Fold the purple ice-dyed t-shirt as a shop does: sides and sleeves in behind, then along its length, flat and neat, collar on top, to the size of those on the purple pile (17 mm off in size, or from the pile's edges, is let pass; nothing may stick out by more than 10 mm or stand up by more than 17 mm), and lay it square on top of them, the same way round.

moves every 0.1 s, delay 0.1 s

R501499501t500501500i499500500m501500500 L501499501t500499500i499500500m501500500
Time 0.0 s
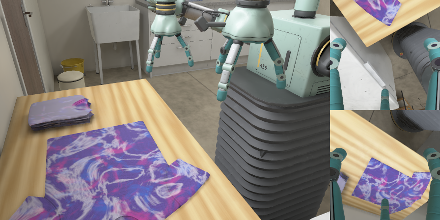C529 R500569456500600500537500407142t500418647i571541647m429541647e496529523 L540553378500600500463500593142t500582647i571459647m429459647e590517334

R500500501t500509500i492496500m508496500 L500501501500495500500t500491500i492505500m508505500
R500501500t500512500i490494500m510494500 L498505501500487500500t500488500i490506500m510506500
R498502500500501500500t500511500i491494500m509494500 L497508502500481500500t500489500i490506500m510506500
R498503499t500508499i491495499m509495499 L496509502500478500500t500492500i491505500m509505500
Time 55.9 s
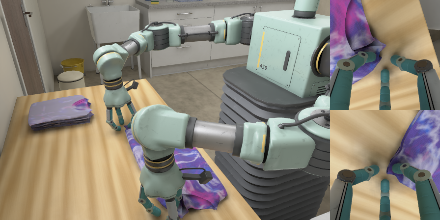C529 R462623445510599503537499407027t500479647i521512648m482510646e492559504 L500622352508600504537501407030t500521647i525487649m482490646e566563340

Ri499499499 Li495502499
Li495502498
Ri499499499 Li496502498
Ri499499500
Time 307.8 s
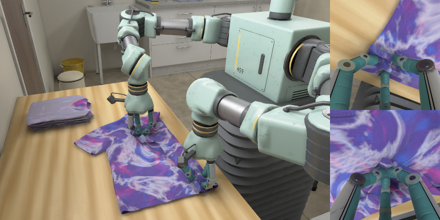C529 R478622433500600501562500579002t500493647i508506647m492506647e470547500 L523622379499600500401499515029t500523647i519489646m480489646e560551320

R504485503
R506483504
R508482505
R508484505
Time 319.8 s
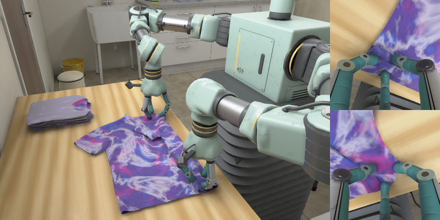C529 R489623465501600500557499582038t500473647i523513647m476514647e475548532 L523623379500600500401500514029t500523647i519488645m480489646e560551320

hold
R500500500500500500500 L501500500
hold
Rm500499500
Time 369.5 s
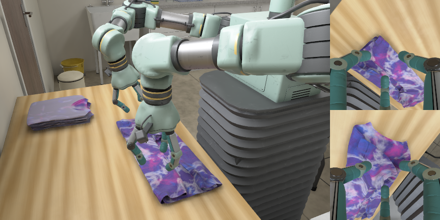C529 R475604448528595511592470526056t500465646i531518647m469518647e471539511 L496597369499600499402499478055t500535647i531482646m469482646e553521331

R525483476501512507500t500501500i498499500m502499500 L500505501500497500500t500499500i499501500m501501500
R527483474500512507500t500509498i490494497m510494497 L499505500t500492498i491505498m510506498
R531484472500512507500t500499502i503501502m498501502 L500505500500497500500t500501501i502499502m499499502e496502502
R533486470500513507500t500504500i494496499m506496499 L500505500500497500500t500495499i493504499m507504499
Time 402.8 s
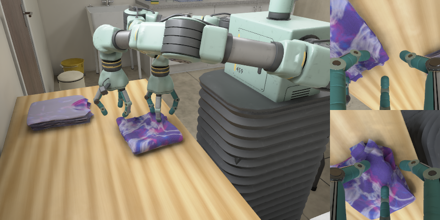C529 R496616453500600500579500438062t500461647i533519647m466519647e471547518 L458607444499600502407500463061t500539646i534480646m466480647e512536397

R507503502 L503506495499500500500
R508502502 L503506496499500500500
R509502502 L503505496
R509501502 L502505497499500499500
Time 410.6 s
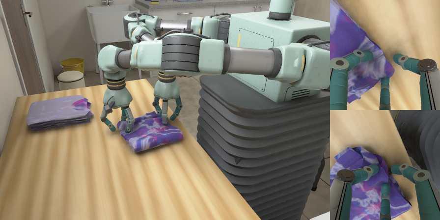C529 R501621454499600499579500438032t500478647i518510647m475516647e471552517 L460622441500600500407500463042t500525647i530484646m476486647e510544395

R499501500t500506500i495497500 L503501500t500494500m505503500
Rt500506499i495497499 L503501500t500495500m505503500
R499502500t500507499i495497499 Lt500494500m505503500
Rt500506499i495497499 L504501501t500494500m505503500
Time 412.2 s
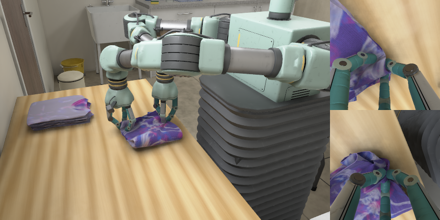C529 R499622454500600499578500438003t500494646i504508647m488508641e471552517 L462622442500600500407500464009t500504647i519490643m490492648e510544394

Rm515490491 Lt500476483i484509491m532521474
hold
Lt500476484
Rm515490490
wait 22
R502498499 L502498499
R502495499 L502496499
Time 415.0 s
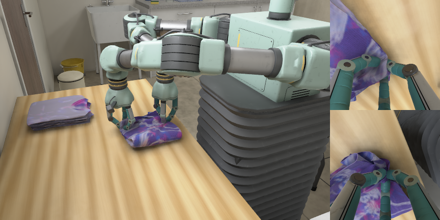C529 R499622454499600500578500438003t500494646i503508647m488508641e471552517 L462622442500600500407500463006t500503647i515491642m490492648e510544394

R502493499 L502493499
R502491499 L502491499
R502489498 L502489498
R502488498 L502488498
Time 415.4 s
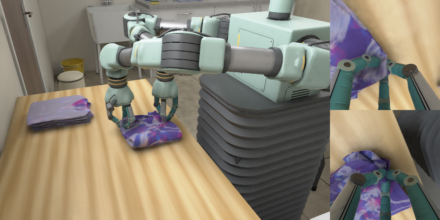C529 R499620454500600500578500438003t500495646i503508647m489508641e471551517 L462620442500600500407500463006t500503647i515491642m490492648e511543394

R502487498 L502487498
R501487499 L502486498
R501487499 L502486498500499500500
R502488499 L502487499
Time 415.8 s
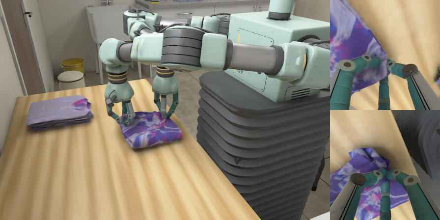C529 R499616453500600500579500438003t500495646i503508647m489508641e471549516 L462616441500600500407500463006t500503647i515491642m490492648e511540393

R502489498500500499500 L502488499
R502489498 L502489499
R501490498 L502490498
R501491499 L502492498
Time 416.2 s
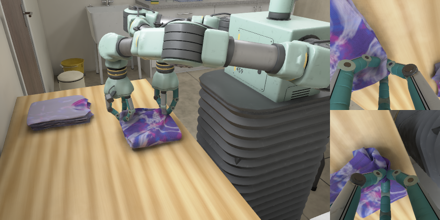C529 R500612453501600500578499438003t500495646i503508647m489508641e471547516 L462612441500600500407500463006t500503647i515491642m490492648e512537393

hold
hold
L501498500
hold
hold
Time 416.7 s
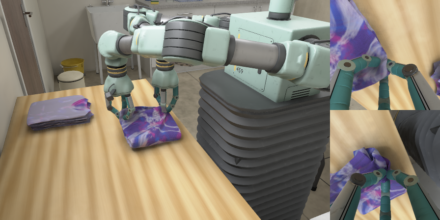C529 R500611453501600500579499438003t500495646i503508647m489508641e471545516 L462611441500600500407500463006t500503647i515491642m490492648e512536393

hold
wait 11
R502496498501500501500 L503496498
R503494497 L503494496499501500500
R503492495 L503491495
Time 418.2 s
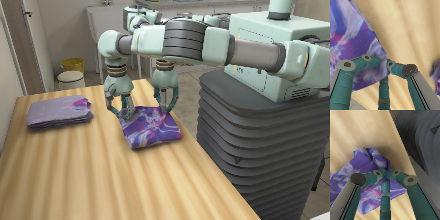C529 R500610453500600500579500438003t500495646i503508647m489508641e471545516 L462610441500600500407500463006t500503647i515491642m490492648e512536393

R503492495 L503490495
R503491495 L503490495
R503491495 L504490495
R503490495 L504490494
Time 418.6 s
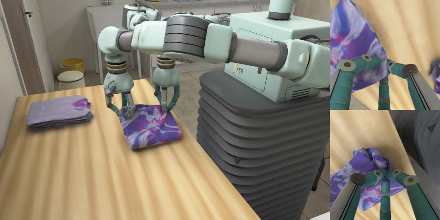C529 R500608451500600500579500438003t500495646i503508647m489508641e471543514 L463608439500600499407500463006t500503647i515491642m490492648e512534392

R503490495 L504489493
R503490494 L503488493
R503490494 L504488493
R504490494 L504488493
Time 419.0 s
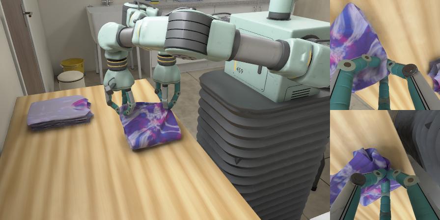C529 R501605449500600500578500438003t500495646i503508647m489508641e471541512 L464604437500600499407500463006t500503647i515491642m490492648e513531389

R504489494 L504488493
R504489493 L504488492
R504489492 L504488492
R504489492 L505488491
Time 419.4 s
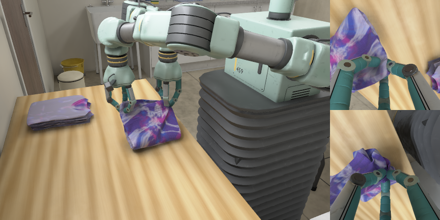C529 R502601447500600500579500438003t500495646i503508647m489508641e471539510 L465600435500600499407500463006t500503647i515491642m490492648e514529387

R504489492 L505488491
R504489492 L505488490
R504490492 L505488490500499500500
R504490491500499500500 L505488489
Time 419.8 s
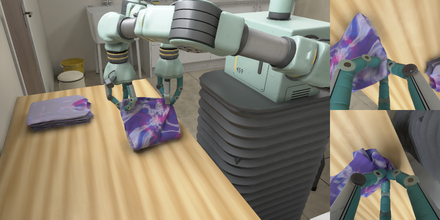C529 R503598445500600500579500438003t500495646i503508647m489508641e471537507 L466597432500600499407500463006t500503647i515491642m490492648e516526384

R504489491 L505487488500498500500
R504489491500498500500 L505487487
R504489491500498500500 L505487488500498500500
R503489491500497500500 L504487487500498500500
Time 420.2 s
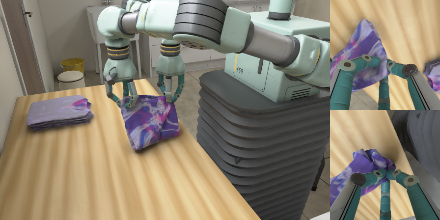C529 R504595442500600500579500439003t500495646i503508647m489508641e472535504 L467593428500600499408500462006t500503647i515491642m490492648e518523381

R503488491 L504487487500497500500
R502488492500497500500 L504487487500497500500
R502488492500496500500 L504487487500497500500
R501488493500495500500 L504487486500495500500
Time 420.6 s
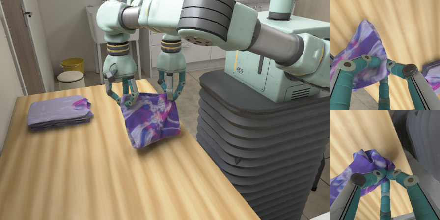C529 R504591439500600500581500442003t500495646i503508647m489508641e472532501 L468589423500600499409500458006t500503647i515491642m491492648e520520377

R500487495500493500500 L504487485500493500500
R498487497500491501500 L505486483500490500500
R496487497500489501500 L505486483500489500500i484509491
R495488498500487500500 L505487482500487500500
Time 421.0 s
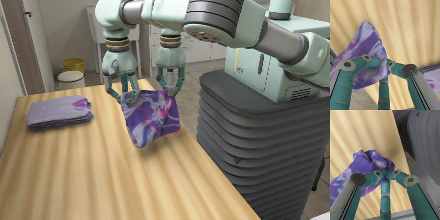C529 R503587437500600500586500449003t500495646i503508647m489508641e473529500 L469584418500600500413500450006t500503647i515491642m491491648e522517373

R493488498500485500500 L505487482500486500500
R491488499500485500500 L504488481500485500500
R490488499500484500500 L504487481500484500500
R489488498500484500500 L504489481500484500500
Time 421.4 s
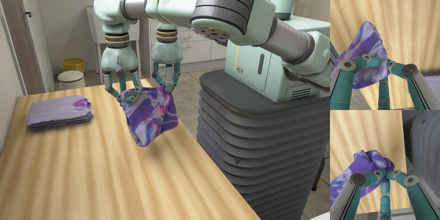C529 R500583436500600500594501465003t500495646i503509647m489508641e474525501 L470580411500600500423500436006t500503647i515492642m491491648e525515369

R488490498500484500500 L504489482500484500500
R485490497500483501500 L503490482500483500500t500476484
R484491498500482501500i472477474 L503490482500481500500
R482491498500480500500 L504491482500480500500
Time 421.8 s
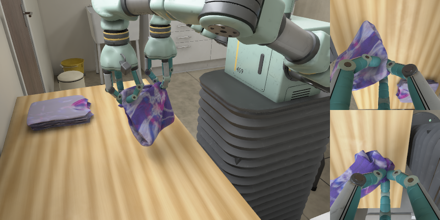C529 R495580435500600500599501485003t500495646i503509647m488507641e475522502 L471577405500600500438500422006t500503646i515492642m491491648e528513365

R481492498500479500500 L505492482500479500500i483509490
R479492497500479500500 L505493483500479500500
R479493496500479500500 L505493484500479500500
R478494495500479500500 L505493485500479500500
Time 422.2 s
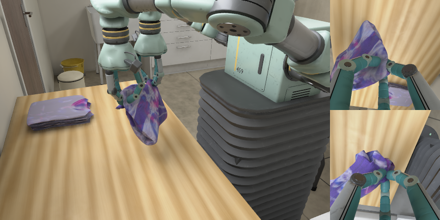C529 R488577435500600500599500510003t500495646i502509647m488507641e476520503 L472575399500600500459500409006t500503646i516492642m491490648e531512361

R479494495500479501500 L505494486499480500500
R479495495499480501500 L504495488499481500500
R480495494499482501500 L504495489500482500500
R481496494500484500500 L503495491500484500500
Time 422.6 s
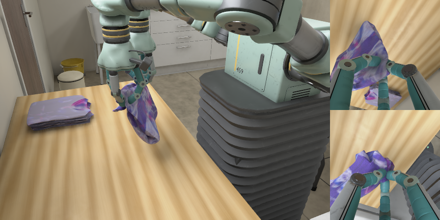C529 R480576433500600500594500534003t500495646i502509647m488507641e477518503 L473573394500600500483500402006t500502646i516492642m491490648e534511358

R482496494500485500500 L503496492500485500500
R483497494500485500500 L503497493500486500500
R484497494500486501500 L503497494500486500500
R485497494500487501500 L503497495500487500500
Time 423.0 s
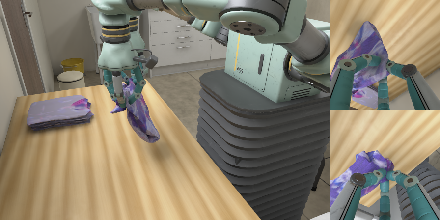C529 R473575430500600500586500551003t500495646i502509647m488507641e477518501 L474572391500600500501500400006t500502646i516493642m492490648e535510356

R486497494500487501500 L503497496500487500500
R486497495500488500500 L502497497500488500500
R487498495500488500500 L502498497500489500500
R487498495500490500500 L502498498500489500500
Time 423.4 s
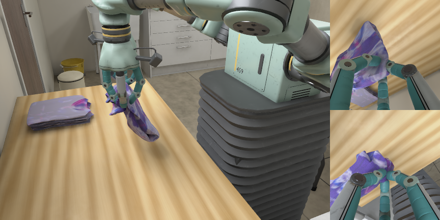C529 R468574428500600500577500564003t500495646i502509647m488506641e478517498 L474571389501600500517500401006t500502646i516493642m492489648e536510355

R488498495499490501500 L502498498500490500500
R489498495499491501500 L502498498500491500500
R490498496500491500500 L501498498500491500500
R491498496500492500500 L501498499500492500500
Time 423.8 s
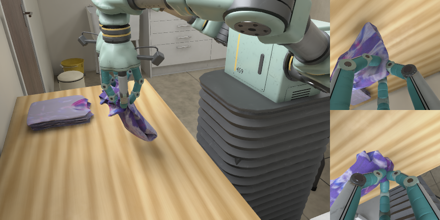C529 R463574426499600499568501573003t500495646i502509647m488506641e478517496 L475571389501600500529500404006t500502646i516493642m492489648e536510355

R492498496500493500500 L501498499500492500500
R495498497
R498499499500497500500
hold
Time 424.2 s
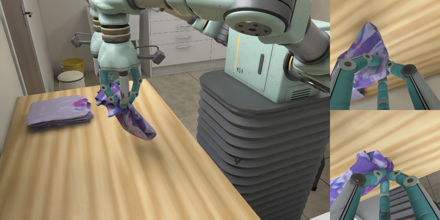C529 R460574424500600500563500578003t500495646i502509647m488506641e478517493 L475571388501600500537500407006t500502646i516493642m492489648e537510354

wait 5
L501499501
R501498502
hold
hold
hold
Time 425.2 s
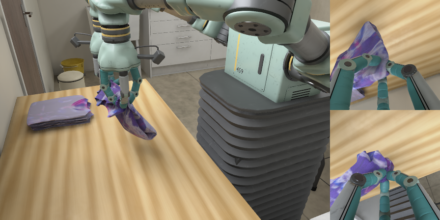C529 R460574425500600500562500579003t500495646i502509647m488506641e478517493 L474571388501600500537500407006t500502646i516493642m492489648e537510355

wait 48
B501496500
B502487500
B504474500
B506462500
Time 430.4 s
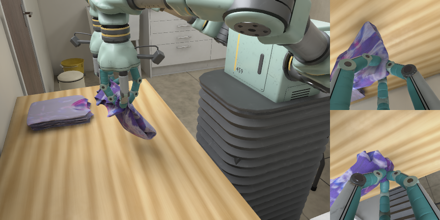C529 R460574425500600500562500579003t500495646i502509647m488506641e477517495 L474571389500600501537501407006t500502646i516493642m492489648e535510356

L499499507499500500500 B508452500
R499500505 B509444499
B511438499
B511433500
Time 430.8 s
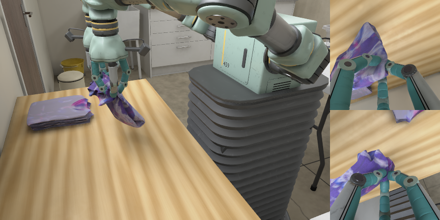C529 R450574443500600500562500578003t500495646i502509647m488506641e468517512 L464571406501600500537500407006t500502646i516493642m492489648e526510372

B512431500
B511431500
B511433499
B510437499
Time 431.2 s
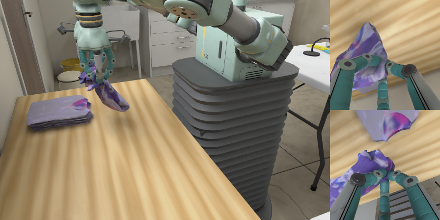C529 R435574466500600500562500578003t500495646i502509647m488506641e453517535 L450571430500600500536500407006t500502646i516493642m492489648e512510396

B510443499
B508451500
B506461500
B504472500
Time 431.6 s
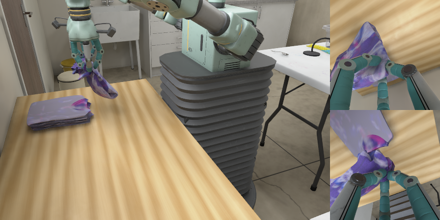C529 R422574488500600499562501578003t500495646i502509647m488506641e441517556 L437571451501600500536500407006t500502646i516493642m492489648e499510416

B503484500
hold
hold
hold
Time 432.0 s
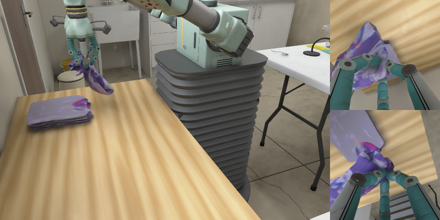C529 R419574495500600499562501578003t500495646i502509647m488506641e437517562 L433571458500600500536500407006t500502646i516493642m492489648e495510423

hold
hold
hold
hold
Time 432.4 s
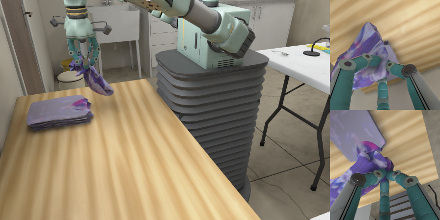C529 R419574494500600500562500578003t500495646i502509647m488506641e437517562 L433571457500600500536500407006t500502646i516493642m492489648e495510423

hold
hold
hold
hold
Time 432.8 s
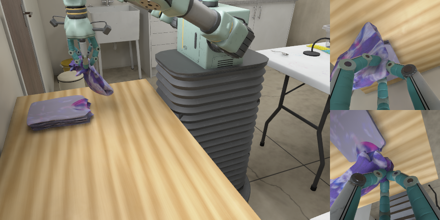C529 R419574494500600500562500578003t500495646i502509647m488506641e437517563 L433571457500600500536500407006t500502646i516493642m492489648e495510423

hold
hold
hold
hold
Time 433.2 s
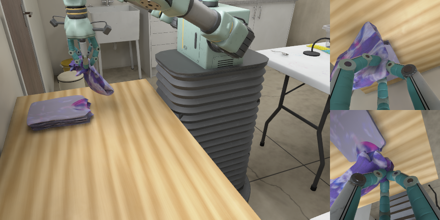C529 R419574494500600500562500578003t500495646i502509647m488506641e437517562 L433571457500600500536500407006t500502646i516493642m492489648e495510423

hold
hold
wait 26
R499499500499500502500 L499499500499500503500
R497498499498500505500 L498499499498500505500
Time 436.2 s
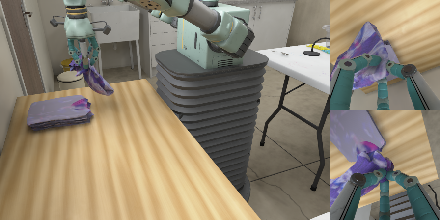C529 R419574494500600500562500578003t500495646i502509647m488506641e437517562 L433571457500600500536500407006t500502646i516493642m492489648e495510423

R495498499498500507500 L496498498497500508500
R495498498497500508500 L496498498497500508500
R494498498497500509500 L494498498496500509500
R494498497496500510500 L494498498496500510500
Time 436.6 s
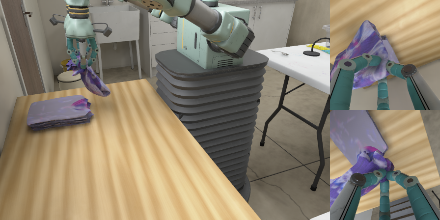C529 R416574493492600497562508578003t500495646i502509647m488506641e437517564 L431571456492600497536500407006t500502646i516493642m492489648e496510422

R493498497496500511500 L493498498496500511500
R492498497496500511500 L493498497496499511500
R492498497496500511500 L492499497496499511500
R491499497495500511500 L492499497496500511500
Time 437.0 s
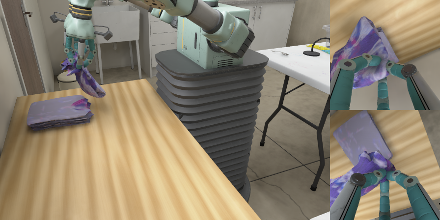C529 R413574492479597492560519578003t500495646i502509647m488506641e437517566 L428571455479597492537500407006t500502646i516493642m492489648e498509420

R491499497495500512500 L491499497496500511500t500477484
R490500497495500512500 L491499497495500512500
R490500497495500512500 L490500496495500512500
R490500497495500512500 L490500496495500512500
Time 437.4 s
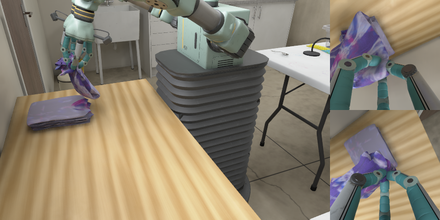C529 R409574490466593486556532576003t500495646i502509647m488506641e436517568 L424571454466593486537500407006t500502646i516493642m492489648e499509419

R490500497495500512500 L490501496495500512500
R489501496496500512500 L490501496495500512500
R489502496496500512500 L489502496495500512500
R489502496496500512500 L489501496496500512500
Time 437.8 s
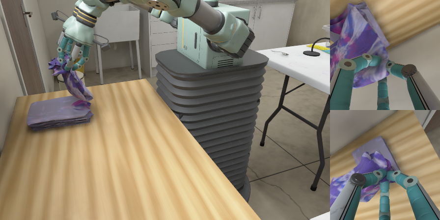C529 R405574489453586481551544574003t500495646i502509647m488506641e436518570 L419571452453586481537500407005t500502646i516493642m492489648e500510418

R489502496495500512500 L489502496496500512500
R489502497495500511500 L489502496496500512500
R489502497495500511500 L489503496495500511500
R489502497496500511500 L489502496495500511500
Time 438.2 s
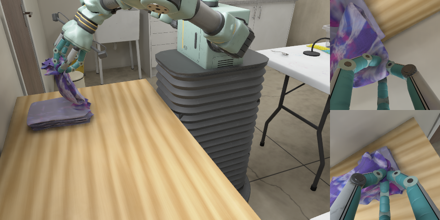C529 R400575487441578477544555571003t500495646i501509647m488506641e435520570 L415572450441578477537500407005t500502646i516493642m492489648e499511417

R489503497496500511500 L490502496496500510500
R490503496497500510500 L490502496496500510500
R491502496497500509500 L491503497497500509500
R491502497497500509500 L491502498496500509500
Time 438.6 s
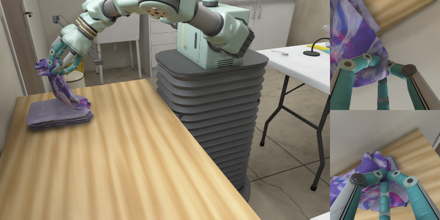C529 R396576485432568473537563568003t500495646i501509647m488506641e434523571 L410573449433569473537500407005t500502646i516493642m492489648e498513417

R492501498497500508500 L492502498497500508500
R494501498497499507500 L493501498497500507500
R496500499 L496500498
R499500499 L499499499499500503500
